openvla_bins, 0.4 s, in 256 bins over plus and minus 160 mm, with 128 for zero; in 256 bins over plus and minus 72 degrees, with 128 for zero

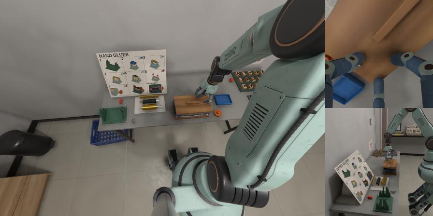R 262 -73 699, 0 45 90, -30 -85 43, 45, tips 0 -34 148, 25 14 147, -25 15 146. Base. Camera 703, 0 -44 -90

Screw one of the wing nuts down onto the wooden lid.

128 128 128 128 128 128 72 128 131 127 128 128 128 128 128 128 128 128 128
